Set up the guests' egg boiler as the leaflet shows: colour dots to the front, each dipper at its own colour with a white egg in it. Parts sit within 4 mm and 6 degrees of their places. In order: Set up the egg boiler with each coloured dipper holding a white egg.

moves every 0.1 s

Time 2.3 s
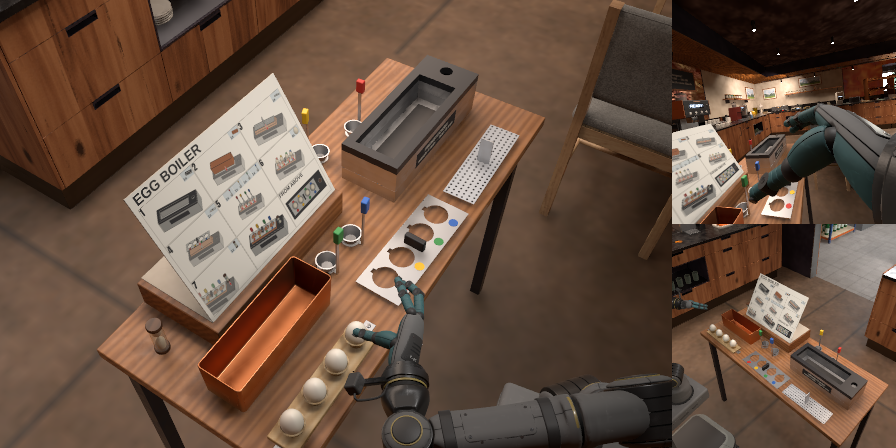C550 R518710381454540579567457561081t513490603i518589604m503590605e601704337

R500500501
R500498501
R500493501e500493500
R500486502e500486500
R499478502e500478500
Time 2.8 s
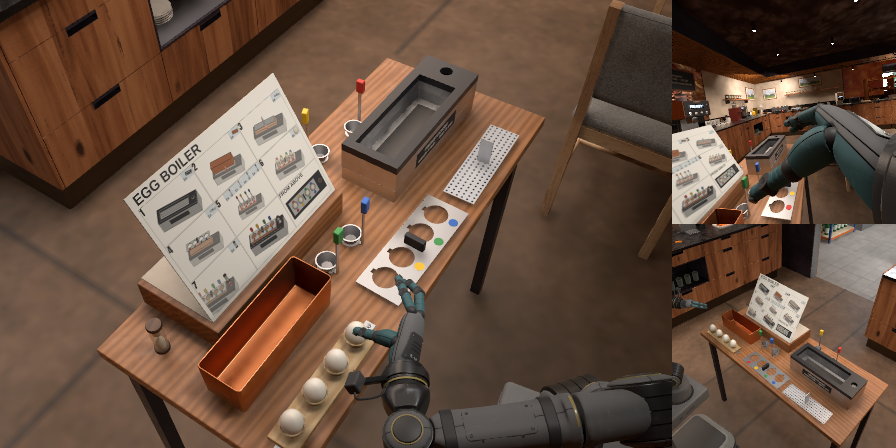C550 R518708381454539579567457561081t513490603i518589604m503590605e601702337

R499471502e500474501
R499468501e500473501
R500469501e500473501
R500472501e500474500
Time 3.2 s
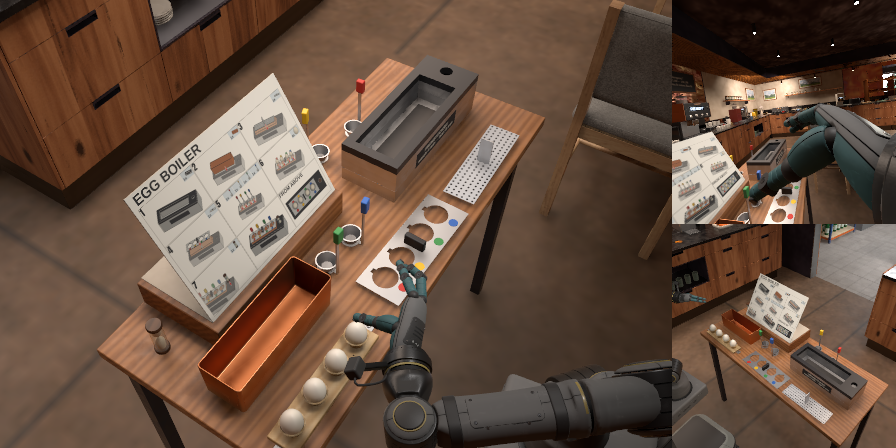C550 R518699381454540579567457561081t513490603i518589604m503590605e601694337

R500473501e500474500
R500473502e500474500
R500474502e500474500
R500475502e500474500
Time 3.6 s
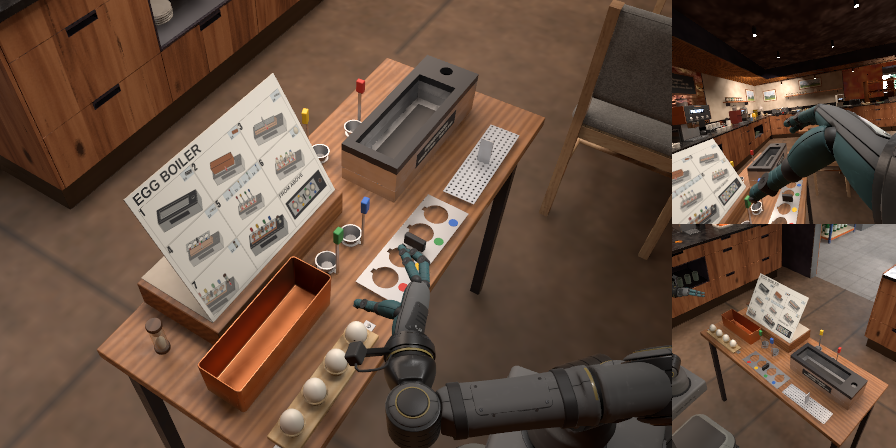C550 R518689381454540579567457561081t513490603i518589604m503590605e601685337

R499475501e500474500
R499474501e500474500
R499474501e500474500
R500474502e500474500
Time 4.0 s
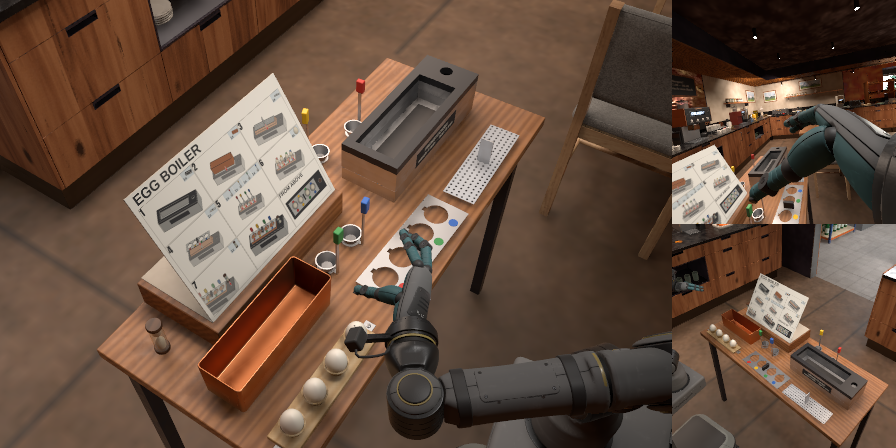C550 R518681381454539579567457561081t513490603i518589604m503590605e601676337

R500475502e500474500
R500477502e500474499
R500483501e500477499
hold
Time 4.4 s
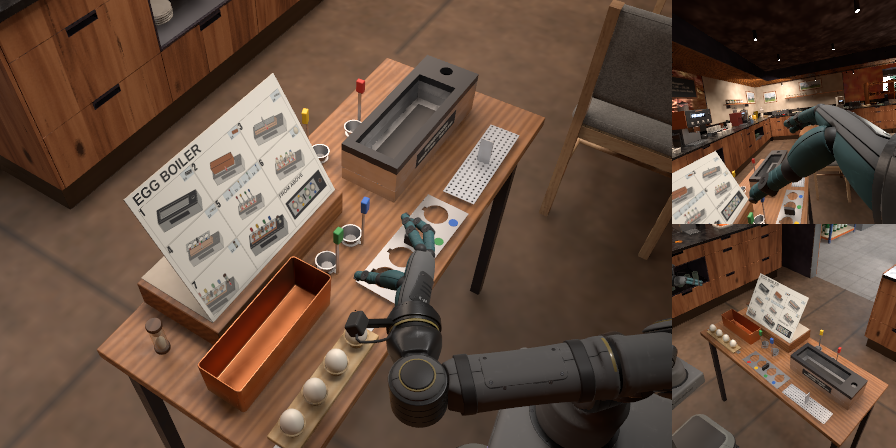C550 R518673381454539579567457561081t513490603i518589604m503590605e601668337

hold
hold
hold
hold
Rt500497499i500504498m500502499
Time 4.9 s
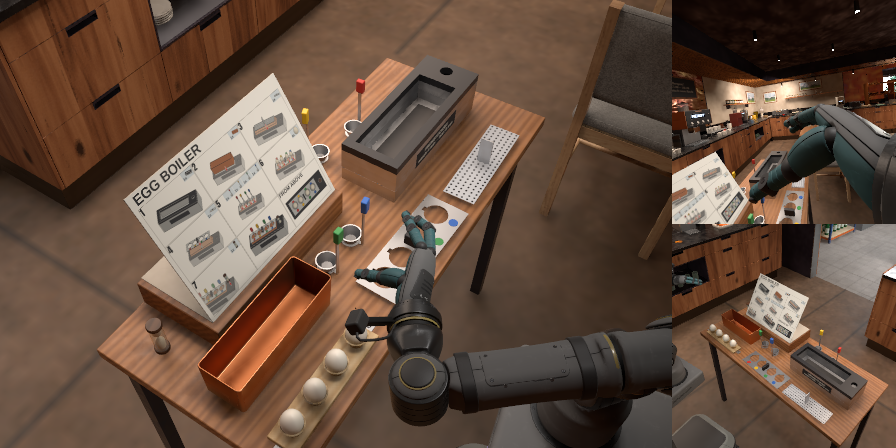C550 R518673381454539579567457561081t513490603i518589604m503590605e601666337

Rt500490495i500512494m500508496
Rt499484490i500516490m500514491
Rt499483488i500518487m500514490
Rt498488490m500513490
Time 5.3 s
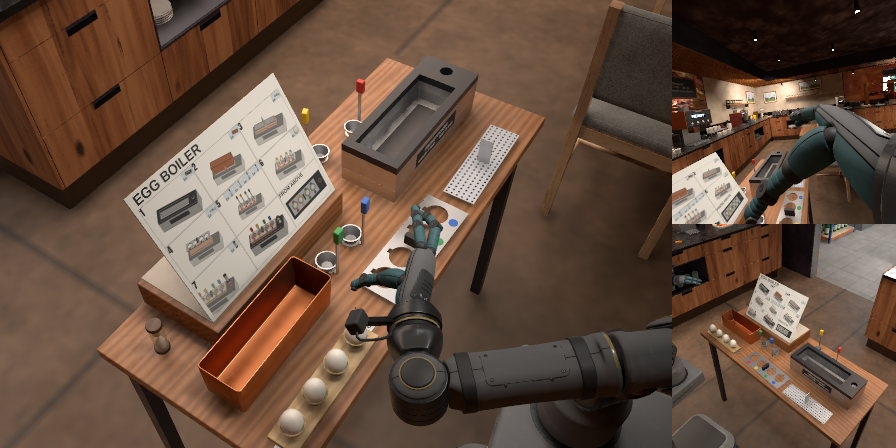C550 R518673381454539579567457561081t512473593i518605596m503604596e601666337

Rt499494494m500509493
Ri500504496
Rt501499499i500502498
Rt502499499
R497497504500499500500
